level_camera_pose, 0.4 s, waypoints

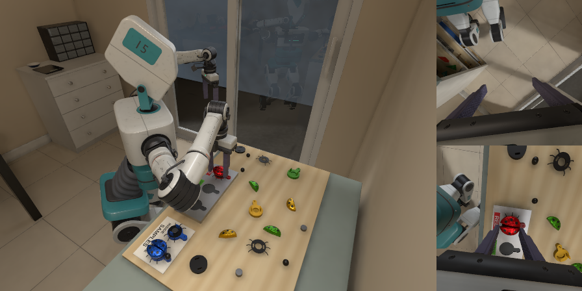R -4 615 694, 0 100 0, 86 0 -51, 55. L -47 583 1255, 0 100 0, -42 0 91, 128. Base. Camera 672, 0 58 81, 100 1 0
R499654424500600500586500449055 L488646564500600500458500591128 B500500500

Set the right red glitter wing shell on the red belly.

R499654424500600500586500449070
